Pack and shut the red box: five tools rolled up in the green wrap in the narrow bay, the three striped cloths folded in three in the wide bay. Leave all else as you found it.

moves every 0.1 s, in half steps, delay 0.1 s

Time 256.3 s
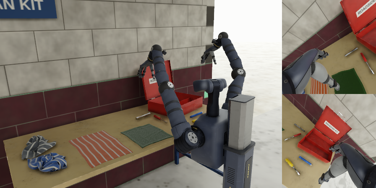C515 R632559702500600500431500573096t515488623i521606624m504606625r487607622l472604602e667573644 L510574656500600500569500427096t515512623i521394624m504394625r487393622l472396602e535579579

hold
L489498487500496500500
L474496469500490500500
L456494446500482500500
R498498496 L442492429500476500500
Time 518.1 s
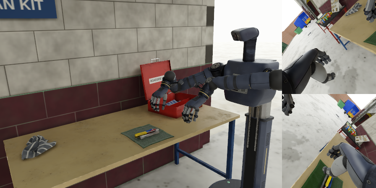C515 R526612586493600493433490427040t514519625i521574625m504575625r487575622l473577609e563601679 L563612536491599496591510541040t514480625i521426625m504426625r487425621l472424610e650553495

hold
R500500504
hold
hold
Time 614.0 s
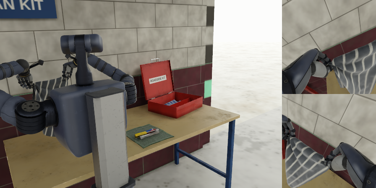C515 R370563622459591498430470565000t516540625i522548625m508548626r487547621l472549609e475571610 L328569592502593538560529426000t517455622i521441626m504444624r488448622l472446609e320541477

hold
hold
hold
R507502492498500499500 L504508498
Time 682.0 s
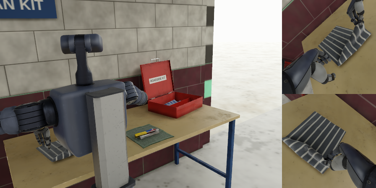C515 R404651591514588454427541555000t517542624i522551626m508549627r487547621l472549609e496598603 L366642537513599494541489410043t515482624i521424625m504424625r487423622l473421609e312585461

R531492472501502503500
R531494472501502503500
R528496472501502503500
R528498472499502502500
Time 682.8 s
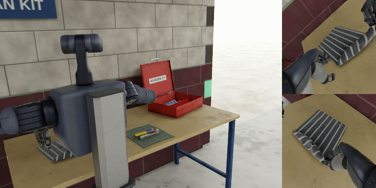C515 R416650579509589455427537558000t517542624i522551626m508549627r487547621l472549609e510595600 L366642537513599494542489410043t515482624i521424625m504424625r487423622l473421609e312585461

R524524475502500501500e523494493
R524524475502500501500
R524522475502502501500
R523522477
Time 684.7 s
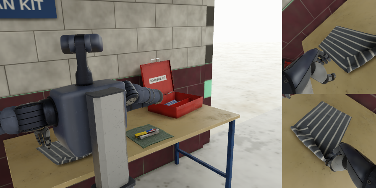C515 R427661567506590456428535560000t516541623i521555626m505553625r487554622l471557610e520595595 L366642537513599494542489410043t515482624i521424625m504424625r487423622l473421609e312585461

Rt499485501i500512499m499512500r500508499l501506499
Rt500494501i500505500m499506500l501504499
Rt500499500i500501500r500501499
Rt500501500i500499500
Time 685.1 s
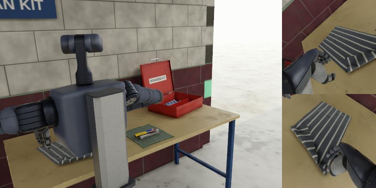C515 R427661567506590456428535560026t515526625i521568625m504567625r487566621l472567609e520595595 L366642537513599494542489410043t515482624i521424625m504424625r487423622l473421609e312585461

hold
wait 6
R501488505t500494500i500506500m500506500r500506500l500506500 L496502507502498501500
R506474510 L491502515501498503500
R509464517i500504500 L487504522501498503500e501494517
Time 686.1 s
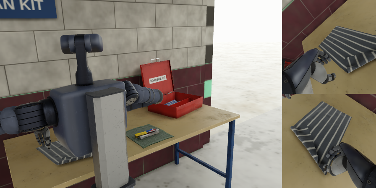C515 R427660567506590456428535560027t515526624i521568625m504568625r487569621l472570609e520594595 L366642538513599494542489410043t515482624i521424625m504424625r487423622l473421609e312585461

R509456520t500497500i500503500m500503500r500503500l500503500 L485504526502496504500
R504458521502498501500t500496500i500504500m500504500r500504500l500505500 L485504526501494505500
R493464524503498502500 L484506528501494505500
R479474527508498502500 L484506528502496504500
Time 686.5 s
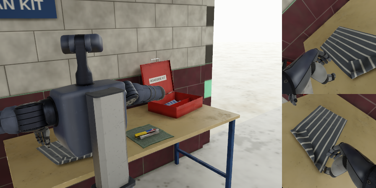C515 R429651571506590457428534560039t515520624i521574625m504574625r487575622l472576609e523588594 L363643543510599495545491411043t515482624i521424625m504424625r487423622l473421609e313585465

R468482527512496503500 L484506528502496504500
R460486528514494504500 L484508528501496505500
R459488529514494504500 L485510526500496504500
R459488529514496504500 L485512526501496503500
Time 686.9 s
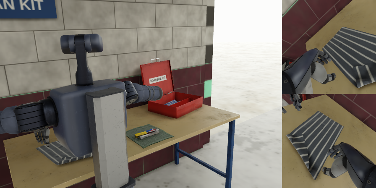C515 R423647578505593464425528560043t515518624i521576625m504576625r487577622l472579609e518590597 L359644549507600497548494412043t515482624i521424625m504424625r487423622l473421609e313586469

R459490529514496504500 L485514526
R459490529514494504500 L487514525502498504500
R459492529514494504500 L487514525e505500519
R460500528513496505500e468506511 L487514525501498503500
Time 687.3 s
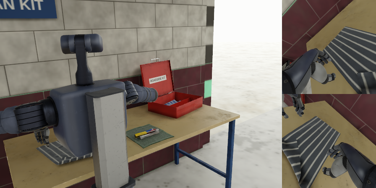C515 R414644585504597474422519560043t515518624i521576625m504576625r487577622l472579609e511593600 L356647555505600497550495414043t515482624i521424625m504424625r487423622l473421609e314588472

R460506528511498504500 L486514527501498503500
R460512528511498502500 L487516525501498503500
R460516528511498502500 L487516525501498503500
R461520526511498502500 L487514525502498504500
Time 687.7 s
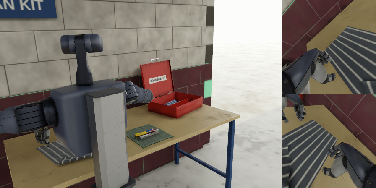C515 R405645591503599483420512559043t515518624i521576625m504576625r487577622l472579609e503595602 L353651561503600498551497414043t515482624i521424625m504424625r487423622l473421609e316588476

R461520526511498502500 L487514525502498504500
R460518525510498503500 L488516523501498503500
R460516525510498503500 L488518521501496503500
R460518528511498502500 L491522515
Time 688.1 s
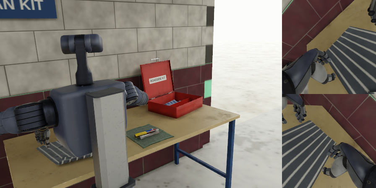C515 R396650598501600490419507558043t515518624i521576625m504576625r487577622l472579609e495599603 L350654566500600499553498415043t515482624i521424625m504424625r487423622l473421609e317590480

R460518528512498503500 L493524512
R466524522510498503500 L495526509
R474530517508498502500 L498530503
R484538511 L502532501e505512503
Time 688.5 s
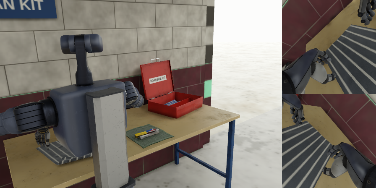C515 R388654604500600498418501557043t515518624i521576625m504576625r487577622l472579609e488603603 L348659569500600499554499416043t515482624i521424625m504424625r487423622l473421609e319593482

R492544505 L500532500e505510503
R499544502 L501528498
R500538500 L501524498
R500530500 L498520499
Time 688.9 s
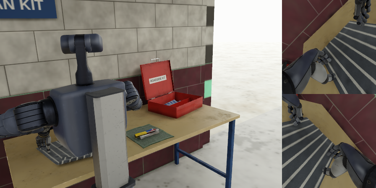C515 R386663605500600500418500557043t515518624i521576625m504576625r487577622l472579609e486607601 L348666569500600499554499416043t515482624i521424625m504424625r487423622l473421609e320596482

R500522500 L500514500
hold
R501502498
hold
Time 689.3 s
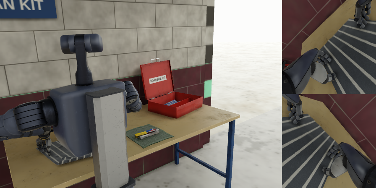C515 R386668606500600500418500557043t515518624i521576625m504576625r487577622l472579609e486609600 L348669569500600499554499416043t515482624i521424625m504424625r487423622l473421609e321598482

hold
R500502500 L498502499
R500506500 L498506499502500501500
R500510500 L501510498503500502500
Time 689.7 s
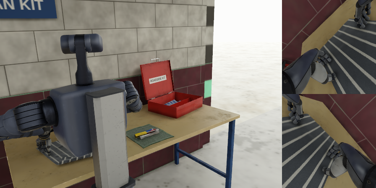C515 R386668605499600500418500557043t515518624i521576625m504576625r487577622l472579609e486609600 L348669569500600499554500416043t515482624i521424625m504424625r487423622l473421609e321598482

R500508500502498501500 L501512498
hold
R499508502 L498514499
R499510502t501499500
L498512499500500500500t502501501
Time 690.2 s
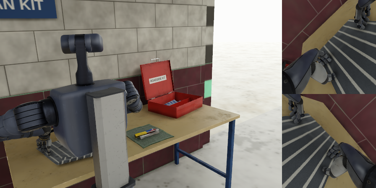C515 R386669605499600501417499556044t514517624i521576625m504576625r487577622l472579609e486609600 L349669569499600501554501416043t514482624i521424625m504424625r487423622l473421609e321599482

R500512500t501501500r500497500l500496500 Lt502500500r500503500l500503500
Rt501506500i500497500m500498500r500494500l500494500 Lt502495500i500502500m500501500r500506500l500506500
Rt501512499i500494499m500497499 Lt502489499i500505500m500502500
Rt502516498i500493499m500496499 Lt502484498i500507499m500504499
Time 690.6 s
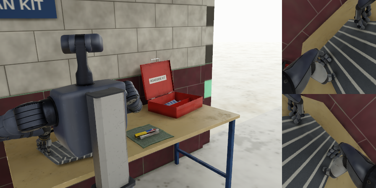C515 R386669605499600501417499556041t514519624i521574625m504575625r487572622l472574609e486610600 L349669569499600501554501416041t514481624i521425625m504425625r487427622l473426609e321599482

Rt502516497i500492499m500495499r500498500l500498500 Lt502484497i499508499m500505499r500503500l500502500
Rr500497500l500497500 Lt501488497i499507499m500505499r500504500l500503500
R501510503t500503500m500496500r500496500l500496500 L499512497t500495499m500504500r500504500l500504500
R502510501499500497500t500499501r500495500l500495500 Lt499513503i501497501m500500501r500498500l500499500
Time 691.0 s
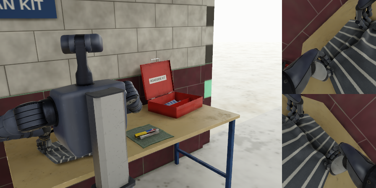C515 R385670605498600501417498556017t516536621i521566624m504570624r487569621l472571609e486610599 L348670570499600502554502416016t516463621i520434624m504430624r487431622l473429609e321599482

L500512496t499512504i501497502m500500502r500499500l500499500
R503512499i500499501m500498501r500497500l500497500 L499514497t500505502m500498501r500503500l500503500
Rt499497501i500500501 Lt500498500i500501500m499500500
Rt499496502r500498500l500498500 Lt500497500i500502500m500501500r500504500l500504500
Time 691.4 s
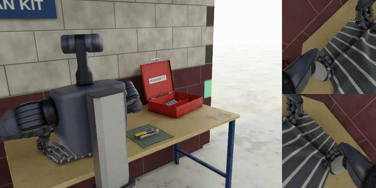C515 R385669605499600501417498556016t516535622i521565624m504567624r487564621l472566609e486610599 L348669570499600502554502416022t515469623i521433625m504431625r487433622l473431609e321599482

R502514501t500498501l500498500 Lt500496500
Ri500499500m500499500r500498500l500498500 L499514497t501493499i500505499m500502500
Rt500500501i500498500 Lt501491497i500506498m500503499r500502500l500501500
Rt500504499i500496499m500497500 Lt501489496i500507498m500504499l500502500
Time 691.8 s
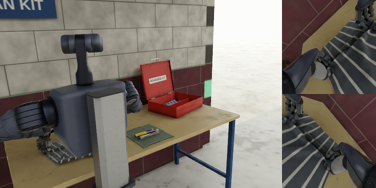C515 R385669605499600501417498556016t516534623i521564625m504566624r487562621l472564609e486610599 L349670570499600502554502416013t516462622i521436624m504433624r487436622l473434609e321599482

R503512502t501511496i500493498m500496499r500499500l500499500 Lt501490497i500506499m500504500r500502500
Rt502516495i499491498m500495499r500499500l500498500 L498514499t501489496i499507499m500504500
Rt501511496r500499500 Li499506499m500503500r500502500l500502500
Rm500497500r500498500l500498500 Lt500493497r500503500l500503500
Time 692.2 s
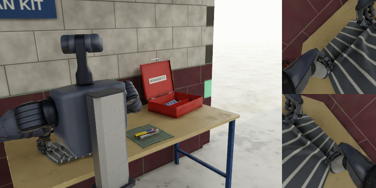C515 R385670605499600501417499556001t517543620i521558623m504561623r487561621l472562609e486610599 L348670570499600502554502416000t517455620i521442623m504439623r487438622l473436609e321599482

R503512502i500495499m500497500r500497500l500498500 Lt500493498i500505499l500503500
Rt501507498 Lr500502500
Rt501511496i500493498m501497499l500498500 Lt501491496i500507498m500502500l500501500
Rt501515494i500490497m501495499r500499500 Lt501487494i500509498m500503500r500502500l500501500
Rt502516492i500489496r500499500 Lt502485493i500511497m500504500l500501500
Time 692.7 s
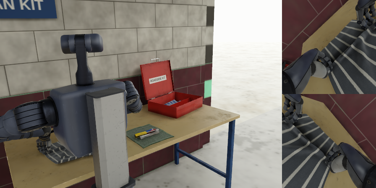C515 R385670605499600501417498556000t517544621i521558624m504559624r487558621l472559609e486610599 L348670570499600502554502416000t517454620i521442623m504441623r487441622l473439609e321599482

R502512501t502518491i499488495m500494498r500498500l500499500 Lt502483492i499512496m500503499l500502500
Rt502519491i499487496l500498500 Lt502482491i499513496m500504499r500502500l500502500
Rm500494498 Lt502481491l500502500
Rt502519491i500486495r500499500
Rt502520490m500494498r500499500l500499500 Lt502480490i499514495m500504498r500501500l500502500
Rt502521490i499486495m500493498r500499500 L499514497i499515495r500502500
hold
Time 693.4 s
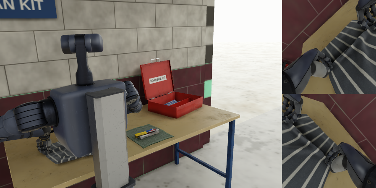C515 R385669605499600501417498556000t517543621i522558624m504557624r487555621l472557609e486610599 L348670570499600502554502416000t516454621i521442624m504444623r487444622l472443609e321599481

Ri499485495r500499500
Ri499485494l500499500 Li499515494l500501500
Rt502522489m501493497r500499500 Lt502479489m501504498
Ri499485494r500499500l500499500
L498516496
L498514496
R502508501 L498510496
R502502501 L498504496
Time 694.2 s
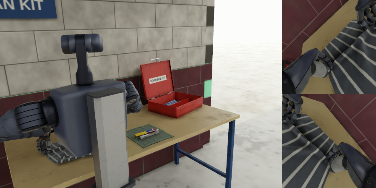C515 R385669605499600501417498556000t517543622i522558625m505557625r487553622l472555609e486610599 L349669570499600502554502416000t516453621i520442625m504444623r487446622l472444609e321599481

R502494501 L497496498
R502484501500502500500 L498486499
R500478500500502500500t501523489i498484494l500499500 L500478500
R500478500 L500476500
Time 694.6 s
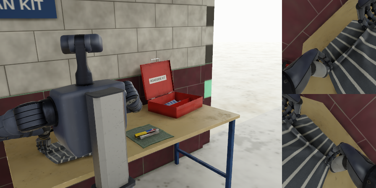C515 R385667605499600501418499557000t517543622i522558625m505557624r487553622l472555609e486609600 L348668569499600501554501416000t516453621i520442625m504444623r487446622l472444609e320598481

R502480501m500493497r500499500 L498478499
R501480503 L498480499498500499500
R499480502i500483493m500492497 L500482500
R500482500 L500484500
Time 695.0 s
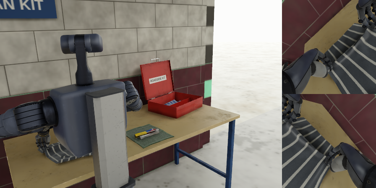C515 R385663605499600501418499557000t517544622i520558625m504557625r487552622l472554609e486607601 L348663569500600500554500416000t516453621i520442625m504444623r487446622l472444609e320596481

R500488500 L500488500
R500492500t502523488r500499500l500499500 L500492500
Ri498483493 L500496500
hold
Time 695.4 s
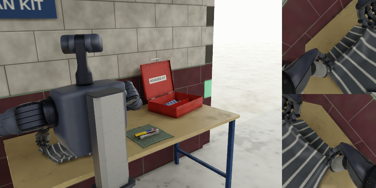C515 R385660605499600501418499557000t517544622i522558625m504556625r487552622l472554609e486606601 L348660569500600500554500416000t516453621i520442625m504444623r487446622l472444609e319595481

hold
Ri499482493
R500498500 L500498500
R501486498 L499486497502500501500
R500470496501502503500t502524488 L498470496e491480495
R499454495502502504500 L499454495503500502500e490472494
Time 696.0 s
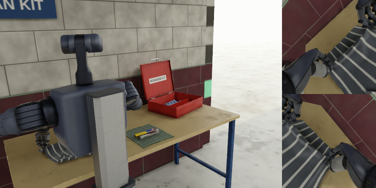C515 R385659605500600501418499557000t517543622i521558626m504556625r487551621l472553609e486606601 L348659569499600500554501416000t516453621i520442625m504444623r487446622l472444609e319594481

R497446493502502504500 L497446493503500502500e489472491
R497442493502500504500 L497442493503500502500e488472488
R498442492502500504500 L497442493503502502500
R498442492502500504500 L496442495505502503500
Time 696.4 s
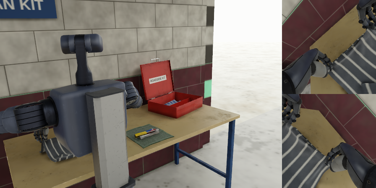C515 R385648604496600502418496558000t517544622i521558626m504556625r487551621l472553609e487603603 L348648568498600503554504416000t516453621i520442625m504444623r487446622l472444609e317588479

R497442493502502504500 L496442495
R497442493502502504500e492476509 L497442493503500502500
R496442491502500504500e492474509 L497442493505500503500
R498444492502500504500 L497442493505502503500
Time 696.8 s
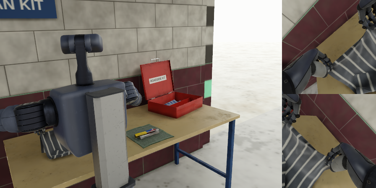C515 R384635602493600504419492558000t517544622i521558626m504556625r487551621l472553609e486599605 L347635567496600506553507415000t516453621i520442625m504444623r487446622l472444609e315583477

R496444491502500504500 L497442493503502502500
R495442492502502504500 L497442493503500502500e495470492
R495442492504502505500 L494442494505500503500e494466490
R498442492504500505500 L494442494505502503500
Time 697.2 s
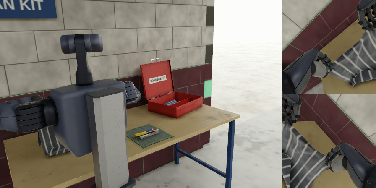C515 R383623601491599506420489559000t517544622i521558626m504556625r487551621l472553609e484594606 L346623566494599510552511415000t516453621i520442625m504444623r487446622l472444609e313577474

R498442492504500505500 L495444492505502503500
R496442491504502505500 L495442492505502503500
R496444491504502505500 L495442492505500503500
R495444492502500504500 L495442492504500505500
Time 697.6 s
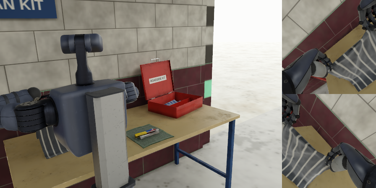C515 R382610599487599510421484559000t517544622i521558626m504556625r487551621l472553609e481590608 L345610565492599514551516415000t516453621i520442625m504444623r487446622l472444609e312571471

R495442492502500504500e484470507 L495442492504502505500
R498442492504502505500 L495442492505502503500e498472485
R496442491504502505500 L495442492505500503500e498468485
R496442491504500505500 L495442492505500503500
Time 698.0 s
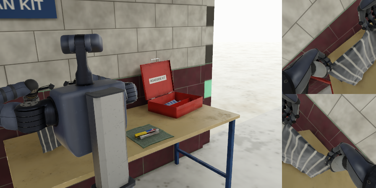C515 R381597598484598512422479559000t517544622i521558626m504556625r487551621l472553609e478584609 L343597563489598518549521416000t516453621i520442625m504444623r487446622l472444609e312565469

R497444493504500505500 L494444494505502503500
R497444493504502505500 L494444494505502503500
R495442492503502507500 L495444492505500503500
R496448491 L497448493505500503500
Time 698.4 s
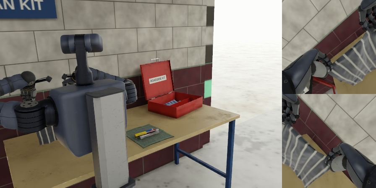C515 R380585596480597516423475559000t517544622i521558626m504556625r487551621l472553609e474578609 L342585562487597522548525416000t516453621i520442625m504444623r487446622l472444609e312560467

R498456492502500504500 L496454495505502503500
R498466496 L498466496
R499478497502500501500 L499476497502500501500
R500488500
